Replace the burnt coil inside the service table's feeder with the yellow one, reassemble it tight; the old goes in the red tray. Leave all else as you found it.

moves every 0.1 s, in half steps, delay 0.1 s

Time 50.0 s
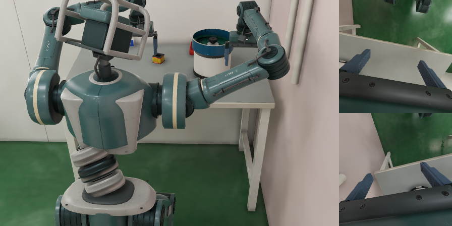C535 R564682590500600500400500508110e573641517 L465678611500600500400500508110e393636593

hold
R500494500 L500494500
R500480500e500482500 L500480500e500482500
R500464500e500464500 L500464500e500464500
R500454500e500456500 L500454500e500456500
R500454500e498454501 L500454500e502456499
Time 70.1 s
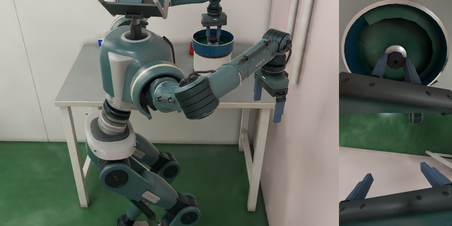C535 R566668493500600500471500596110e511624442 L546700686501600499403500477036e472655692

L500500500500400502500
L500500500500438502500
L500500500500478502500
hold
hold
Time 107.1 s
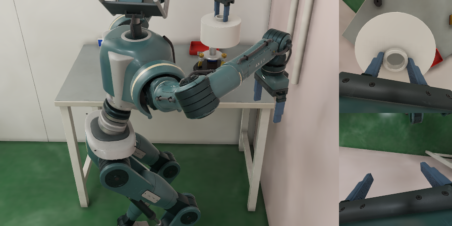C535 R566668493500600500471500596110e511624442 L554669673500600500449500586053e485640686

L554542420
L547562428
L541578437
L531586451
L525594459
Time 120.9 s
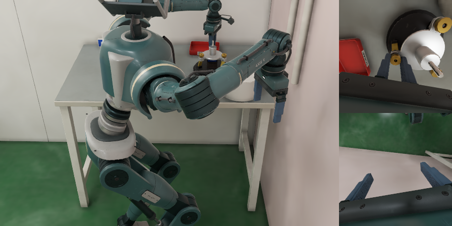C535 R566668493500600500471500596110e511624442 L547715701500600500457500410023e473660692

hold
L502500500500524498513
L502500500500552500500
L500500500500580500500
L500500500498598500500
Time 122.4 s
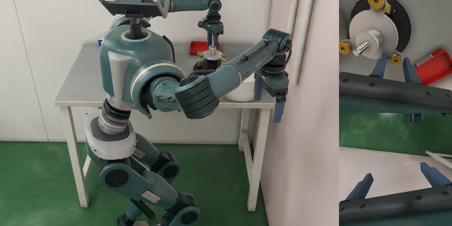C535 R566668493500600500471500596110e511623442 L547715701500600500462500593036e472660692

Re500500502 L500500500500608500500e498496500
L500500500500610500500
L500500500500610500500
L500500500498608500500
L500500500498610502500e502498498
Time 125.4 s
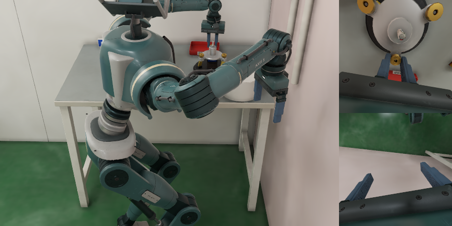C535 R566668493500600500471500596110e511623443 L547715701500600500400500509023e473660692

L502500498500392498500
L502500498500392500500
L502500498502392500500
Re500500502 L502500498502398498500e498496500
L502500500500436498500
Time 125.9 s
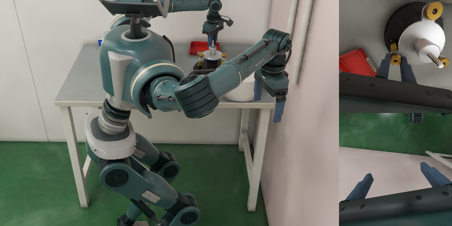C535 R566668493500600500471500596110e511623442 L547715701499600500441500419023e473660692

L502500500500478498500
hold
hold
L502500500500524500513
L502500500500550500500
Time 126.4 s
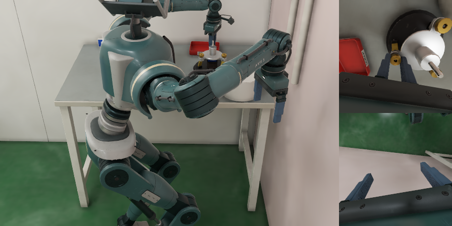C535 R566668493500600500471500596110e511623443 L547715701500600500455500411023e473660692

L502500498500578500500
L500500500500600500500
L498500500498608500500
Re500502500 L498500500498608500500e498494500
L500500500500608500500
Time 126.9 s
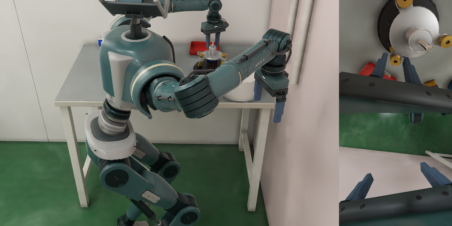C535 R566668493500600500471500596110e511623443 L547715701500600500403500474036e473661692

L500498500500608500500
L500500500500608502500
L500500502498610502500
L500500500498610500500e502496498
L500500500500610500500
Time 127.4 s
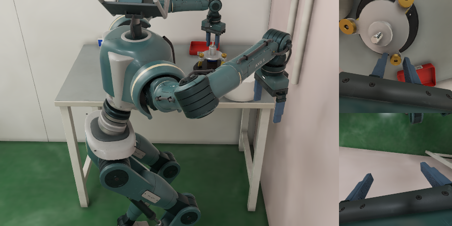C535 R566668493500600500471500596110e511623443 L547715701499600500429500570036e473660692

L500500500500608500500
L500502500500610502500
L500500500500608500500
Re500500500 L500500500498608500500e500496500
L500500500500608502500
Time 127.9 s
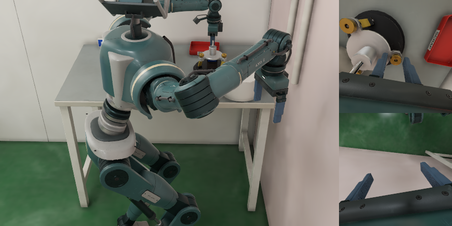C535 R566668493500600500471500596110e511623443 L547715701500600500524500597036e473661692

L502500500500608500500
L500500500498610500500
L498500500500608502500
Re500500500 L500500500500610500500e500494500
L500500500500610500500
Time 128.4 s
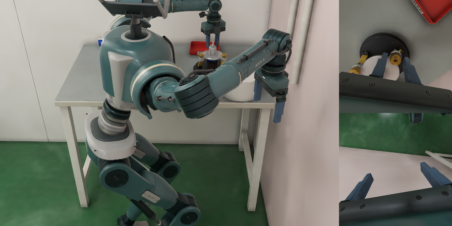C535 R566668493500600500471500596110e511623443 L547715701500600500596500529036e473661692

L500498500500608500500
L500500500500598502478
L500500500500540500500
L500500500500474500500
L500500500500426500500
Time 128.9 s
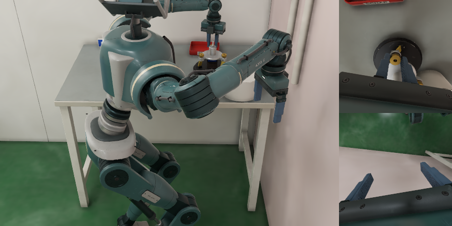C535 R566668493500600500471500596110e511623443 L547715701500600500593500463024e473660692

Re500500500 L500500500500402500500e500494500
L500500500500394498500
L500500500500392500500
L500500500502390500500
L500500500502390500500e500498498
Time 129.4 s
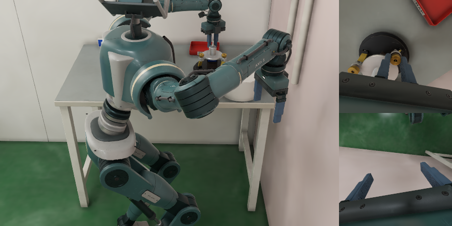C535 R566668493500600500471500596110e511623443 L547715701500600500585500553023e473660692

L500500500500392500500
L500500500500390498500
L500500500502392498500
Re500500502 L500500500502392500500e500494500
L500500500500390500500
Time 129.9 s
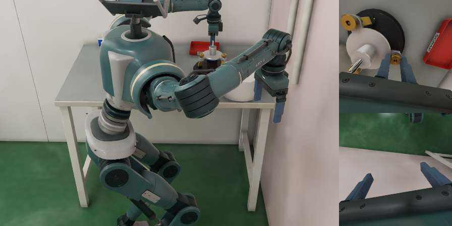C535 R566668493500600500471500596110e511623442 L547715701500600500497500600023e473661692

L500500500500390500500
L500500498502390500500
L500500498502392500500e500498498
L500500498500392500500
L500500498500390500500
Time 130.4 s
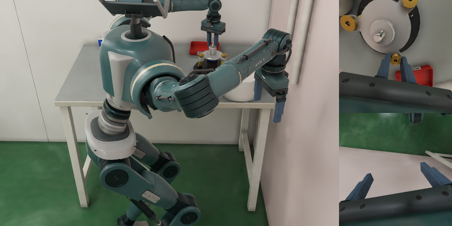C535 R566668493500600500471500596110e511623443 L547715701500600500412500548023e472660692

Re500500502 L500500498500390500500e502496500
L502500498500392500500
L502500498500392500500
L502500498502390498500
L502496498502390498500
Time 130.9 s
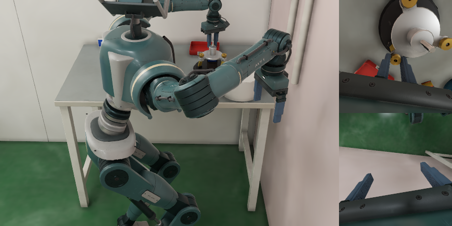C535 R566668493500600500471500596110e511623443 L547715701500600500414500449023e473660692

L502494498500400498500e500494498
L502494500500438500500
L502496500500478500500
hold
hold
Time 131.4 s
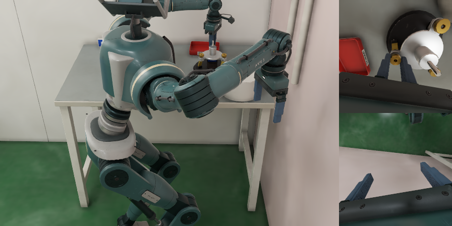C535 R566668493500600500471500596110e511623443 L547714701499600500458500409023e473659692

L498476502500504498500
L491458506500516498500
L469474520500548500500
L448504536500582502500
L437522545500600502500
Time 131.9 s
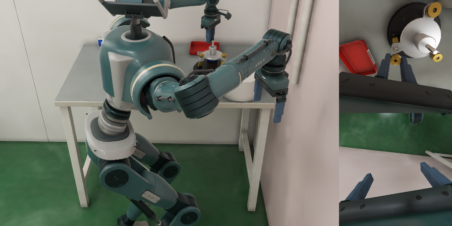C535 R566668493500600500471500596110e511623443 L543709704500600500436500423023e470658693

L435528545498606502500
L437534543498608502500
L439540542500608500500
L441542542500606500500
L441544542500606502500
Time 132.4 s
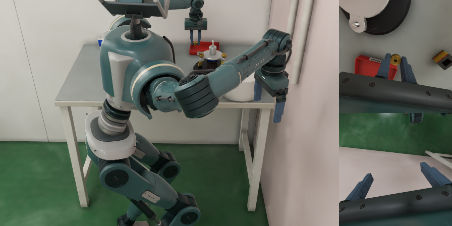C535 R566668493500600500471500596110e511623443 L525718716500600500401500513023e455661694

L441546542500608502500
L442544540498608500500
L442544540498608500500
L444544539500606502500
L453544533500590502500
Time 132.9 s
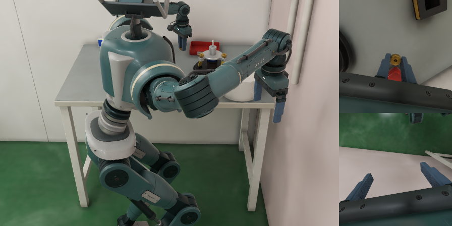C535 R566668493500600500471500596110e511623443 L509731727500600499459501591023e445663693

L462544526500570500500
L478546514500540500500
L493542505500514500500
L500526500
hold
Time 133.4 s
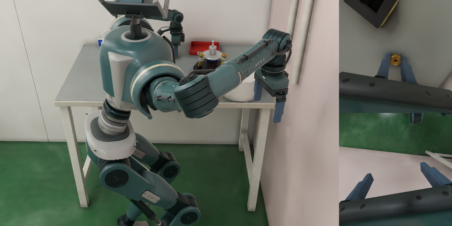C535 R566668493500600500471500596110e511623443 L503742732500600500502500600023e443664693

hold
hold
L500502500
hold
hold
hold
L500500500
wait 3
L500500500500500500514
hold
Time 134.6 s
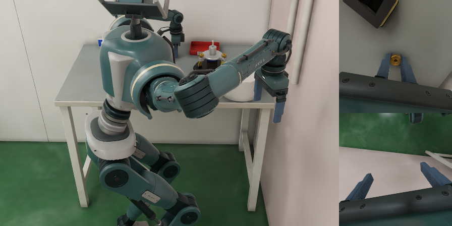C535 R566668493500600500471500596110e511623443 L503742732500600500502500600024e443664693

hold
hold
L500496500
L502478500500502500500
L505460495500508500500
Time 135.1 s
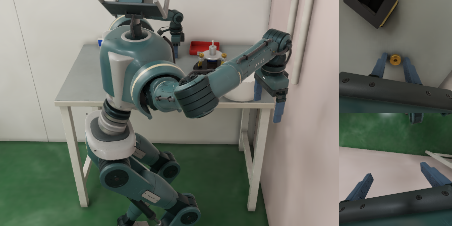C535 R566668493500600500471500596110e511623443 L503741732500600500502500600037e443664693

L513450481500528500500
L520446466500554500500
L527448450500578500500
L533452439500594500500
L537454436498600500500
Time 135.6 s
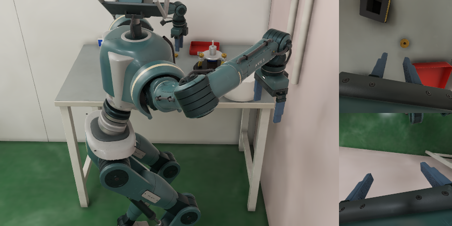C535 R566668493500600500471500596110e511623443 L508727723500600500548500588037e440662692

L537454436498600502500
L537454436500600502500
L535456436498600500500
L536460434498600500500
L538466432498600500500
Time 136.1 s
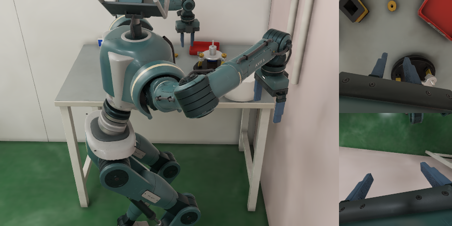C535 R566668493500600500471500596110e511623443 L517715705500600500599500510037e443662693

L539474429498600500500
Re500500500 L541478425498602500500e540496505
L541482425500600500500e544494504
L538486432500592500500
L530492445498574500500
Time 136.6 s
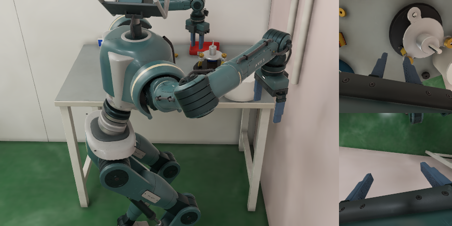C535 R566668493500600500471500596110e511623443 L528708685500600501566501425037e453661694

L521494461498552500500
L510496480500526500500
hold
hold
hold
hold
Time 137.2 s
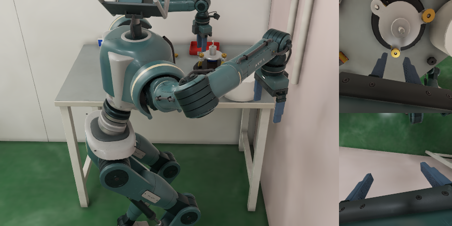C535 R566668493500600500471500596110e511623443 L532707678500600500538500408037e459662694

L500516502500518500500
L503534504498534500500
L502540502498526500500
L500536500500510500477
L500522500
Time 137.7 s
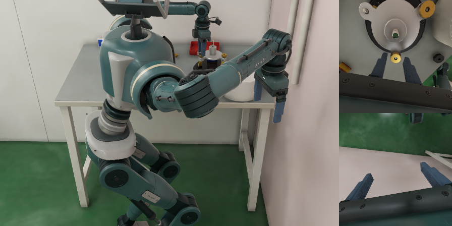C535 R566668493500600500471500596110e511623443 L533714679500600500522500402036e459663694

L500508500
hold
hold
hold
L500502502500454500500
L500502502500408500500
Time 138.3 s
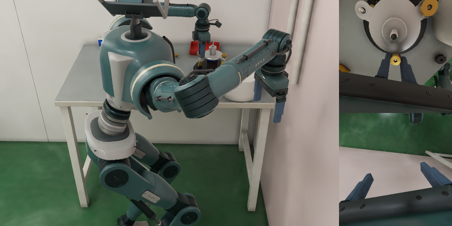C535 R566668493500600500471500596110e511623443 L533715679500600500526500403023e459664694

L500502502502394500500
L500502502502392500500e498492502
L500500502502390500500
L500500502502392500500
L500500502502392500500
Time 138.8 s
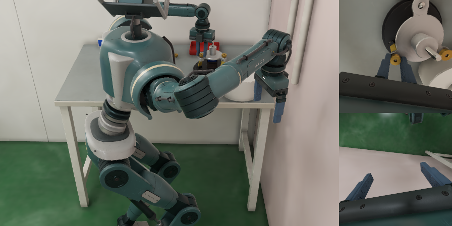C535 R566668493500600500471500596110e511623443 L532715679500600500595500470023e459663694

L500500502502392500500
L500500502502392500500
L500500502500392500500
L500500502500394500500
L500500502502394500500e500496500
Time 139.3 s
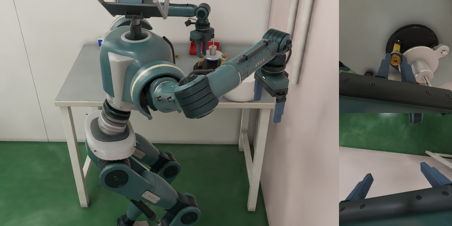C535 R566668493500600500471500596110e511623443 L532715679500600500575500566023e459664694

L502500502502392500500
L502500502502392500500
L502500502502392500500
L500500502502392500500
L500500502502392500500
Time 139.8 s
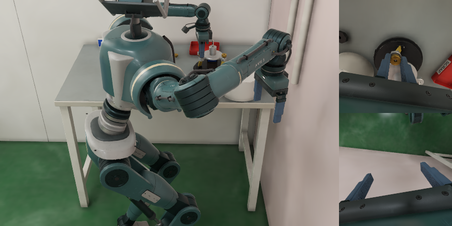C535 R566668493500600500471500596110e511623443 L532715679499600499483500599023e459664694

L500500502502394500500e500492502
L500500502502394500500
L500500502502392500500
L500500502502392500500
L500500502502392500500
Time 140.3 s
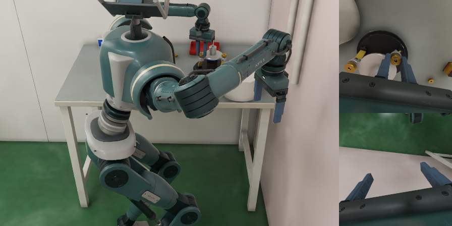C535 R566668493500600500471500596110e511623443 L532715679500600499407500537023e459663694

L500500502502392500500
L500500502502392500500
L500500502502394500500
L500500502500402500500e500496500
L500500502500438500500
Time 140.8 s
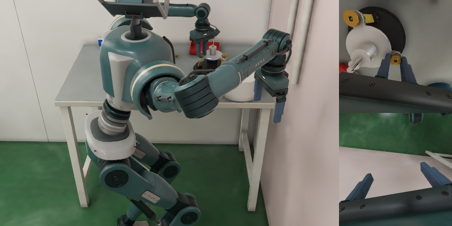C535 R566668493500600500471500596110e511623443 L532715679500600499419500441023e459664694

hold
hold
hold
L500500502500524500513
L500500502500550500500
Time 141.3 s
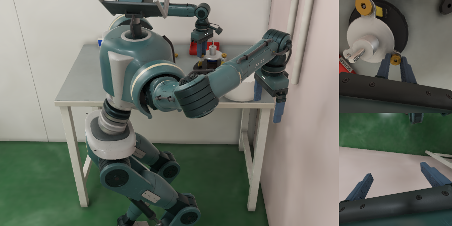C535 R566668493500600500471500596110e511623443 L533715679500600499430500429023e459663694

L500500502500578500500
L500500500500600500500
L500500498500608500500
L500500498500608500500
L500500500500608500500e502492502
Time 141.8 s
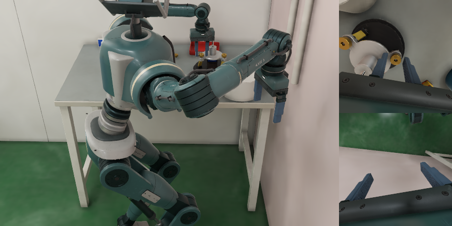C535 R566668493500600500471500596110e511623443 L532715679500600500400500505036e459664694

L500500500500608500500
L502498500500608500500
L500500498500608502500
L500502500500610500500
L500500500500610500500
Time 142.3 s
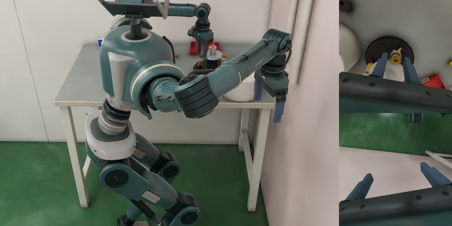C535 R566668493500600500471500596110e511623443 L533715679500600500453500588036e459663694

L500500500500608500500
L500500498500610500500
L500500498500610500500e502492502
L500500500500608500500
L502500500500608500500
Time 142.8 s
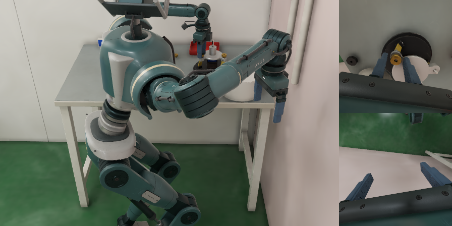C535 R566668493500600500471500596110e511623443 L533715678500600500553500585036e459663694

L500500500500608502500
L500500500500608500500
L500500500500608500500
L500500500500610500500
L502500500500610500500
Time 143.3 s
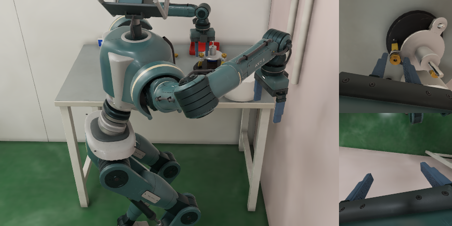C535 R566668493500600500471500596110e511623443 L533715678500600500600500498036e459664694

L500500500500608500500
L500500498500596500478e500496500
L500500500500538500500
L500500500500474500500
L502500498500428498500
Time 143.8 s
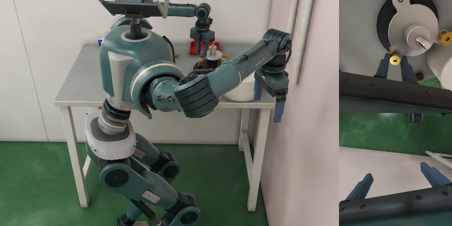C535 R566668493500600500471500596110e511623443 L532715679500600500577500437024e459663694

L502500498500402500500
L502500498500390500500
L502500498500388498500e500498500
L502500498500388498500
L502500498500388498500
